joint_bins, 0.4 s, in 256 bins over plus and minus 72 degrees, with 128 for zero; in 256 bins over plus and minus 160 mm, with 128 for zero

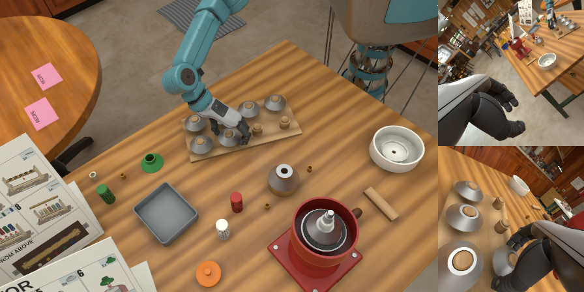R joints -12 59 21 67 102 -80 -95, 305 -571 29, 0 1 -100, 55 83 1, 61, tips 15 8 124, 24 84 125, 7 85 125. L joints 103 66 -79 104 110 -71 -22, 474 262 336, 0 0 -100, -50 87 0, 28, tips 15 -26 124, 24 -68 125, 6 -68 125. Torso joints 315. Base. Camera 863 -625 788, -57 2 -82, 17 98 -10

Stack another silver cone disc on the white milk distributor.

126 129 130 130 129 127 130 153 128 130 128 128 128 128 128 127 128 128 128 128 128 128 128 128 73 128 128 128 128 128 128 128 128 128 128 128 128 128
